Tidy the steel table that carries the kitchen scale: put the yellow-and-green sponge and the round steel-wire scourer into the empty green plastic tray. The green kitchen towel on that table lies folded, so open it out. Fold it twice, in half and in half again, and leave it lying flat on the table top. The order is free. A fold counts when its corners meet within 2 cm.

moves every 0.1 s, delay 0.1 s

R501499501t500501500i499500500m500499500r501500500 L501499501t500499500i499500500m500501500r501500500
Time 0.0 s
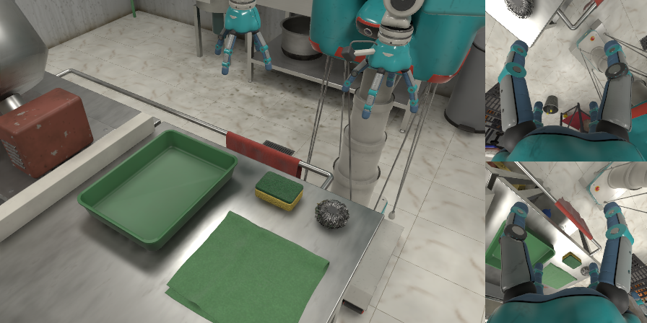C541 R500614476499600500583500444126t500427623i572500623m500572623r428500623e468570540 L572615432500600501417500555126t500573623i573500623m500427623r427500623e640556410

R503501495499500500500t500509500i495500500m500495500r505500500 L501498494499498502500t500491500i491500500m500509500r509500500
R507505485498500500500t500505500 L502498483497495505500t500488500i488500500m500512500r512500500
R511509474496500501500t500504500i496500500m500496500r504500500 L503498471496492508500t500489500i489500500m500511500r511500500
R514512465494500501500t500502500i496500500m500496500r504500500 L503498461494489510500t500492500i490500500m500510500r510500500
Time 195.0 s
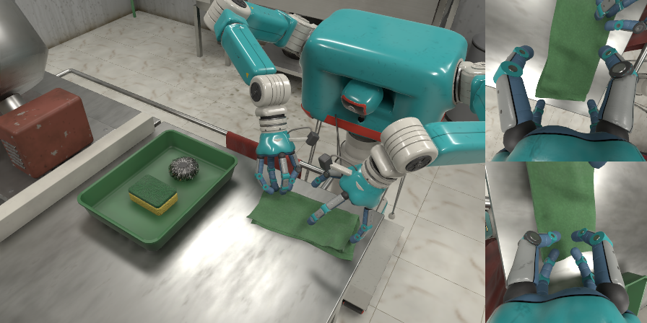C541 R519657409511585448404495472026t500480623i520500623m500520623r474500625e491599504 L544652386462590520450462578116t500565623i565500623m500435623r435500623e629618406

R481496469499492502500r505500499 L486513509504500499500
R481499468499492502500 L494510505
R481500469499492502500
R485506477499494502500
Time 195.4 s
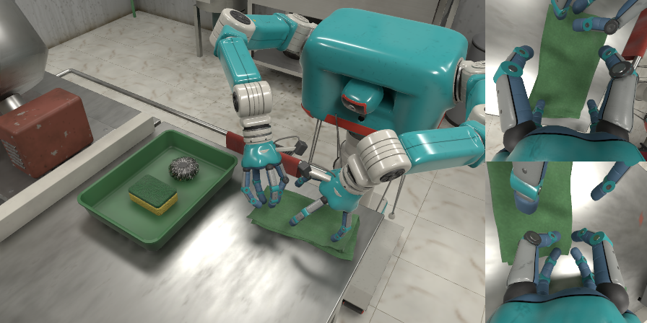C541 R511656396515585449408493461026t500480623i520500623m500520623r480500623e495609495 L538656390464589527450457575116t500565623i565500623m500435623r435500623e621621408

R490511486499497502500
R494512493
R498510497
R500508500
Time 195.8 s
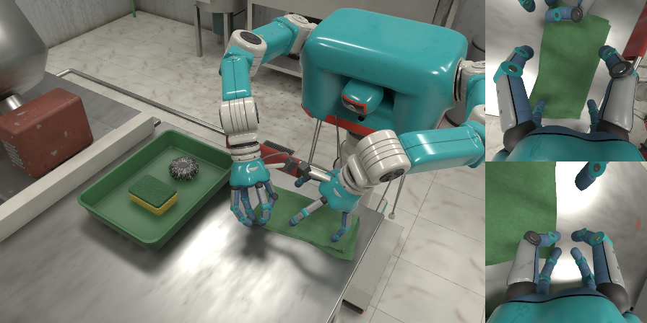C541 R507660389517585450411491455026t500480623i520500623m500520623r481500623e502618488 L538656390464589527450457575116t500565623i565500623m500435623r435500623e621621408

R500508501
R500505501500500500500
hold
Rr496500501
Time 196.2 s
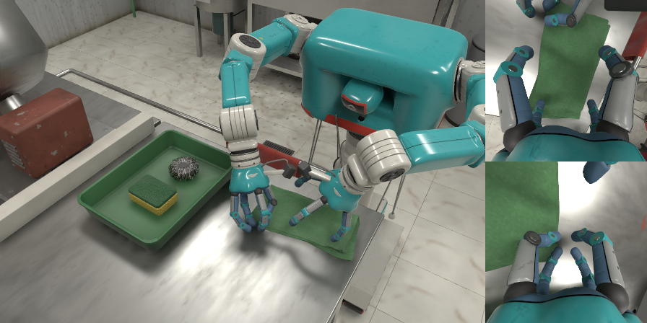C541 R507664389516585449411490455026t500480623i520500623m500520623r483500622e501619488 L538656390464589527450457575116t500565623i565500623m500435623r435500623e621621408

hold
Rr495500502 L500499501
Rr494500502 L500502500
Rr493500502 L500506500
L500508499
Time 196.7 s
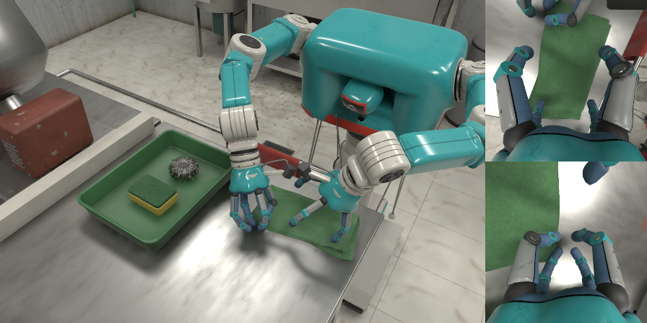C541 R507664388516585450411491455026t500480623i520500623m500520623r483500622e501619488 L538657390464589527450457575116t500565623i565500623m500435623r435500623e621621408

Rr492500503 L501507499
L501503500
Rr491500503
Rr491500503 Lm500499500
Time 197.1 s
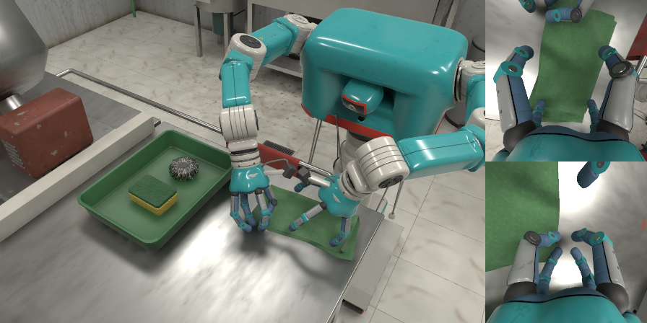C541 R507663388516585449411491455026t500480623i520500623m500520623r482500622e501619488 L538660390464589527450457575116t500565623i565500623m500436623r435500623e621622408

hold
Lm500498500
Rr491500503 L503500500
Rr490500504 L506500498
L508501497
L508500497m500497500
